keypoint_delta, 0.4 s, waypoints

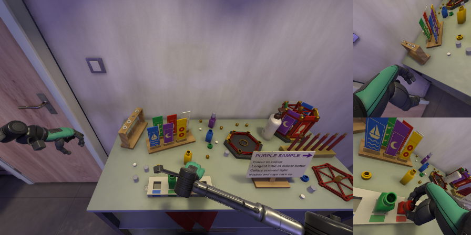R 52 604 291, 1 100 -1, 38 0 93, 21, tips 14 28 124, 24 65 126, 7 63 125, -10 41 58, -21 41 53. L -459 522 397, 0 100 1, -50 1 -86, 39, tips 15 -20 124, 24 -74 126, 6 -73 125, -10 -40 66, -21 -39 60. Base. Head 0 40. Camera 1490, 0 65 76, 100 0 0

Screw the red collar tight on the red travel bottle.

R499500499496501518502501479t504520494i498489497m499491496r500501498l500501498 L500501500502499504497499496t500500500i500500500m500500500r500500499l500500500 B500500500
